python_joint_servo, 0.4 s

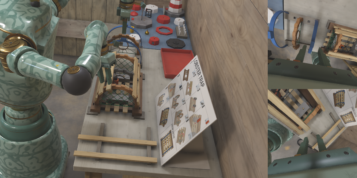R joints 112 39 -85 130 -137 128 -15, 428 -159 194, 23 -14 -96, 83 -50 27, 29. L joints 127 56 -102 110 -113 115 15, 478 271 220, 0 0 -100, 0 -100 0, 40. Torso joints 228. Base. Camera 506 -1212 956, 3 80 -60, 100 3 9
right.servo_j([1.958, 0.687, -1.481, 2.265, -2.384, 2.232, -0.268])
right.gripper.move(0.029)
left.servo_j([2.225, 0.975, -1.772, 1.921, -1.964, 2.008, 0.266])
left.gripper.move(0.040)
torso.move(0.228)
base.move(0.000, 0.000, 0.000)

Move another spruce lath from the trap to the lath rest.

right.servo_j([1.984, 0.381, -1.501, 2.216, -2.421, 2.172, -0.270])
left.servo_j([2.224, 0.976, -1.772, 1.921, -1.963, 2.007, 0.266])
